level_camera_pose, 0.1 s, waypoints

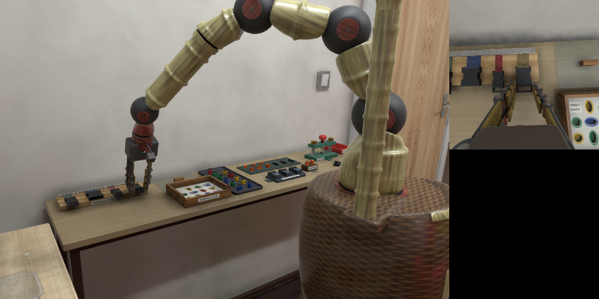R -280 440 1121, -18 95 27, 84 0 54, 38. Base. Camera 487, 0 27 96, 100 -1 0
R430610530482595527584500554038 B500500500

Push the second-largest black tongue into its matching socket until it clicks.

R430610530482594528583500555051
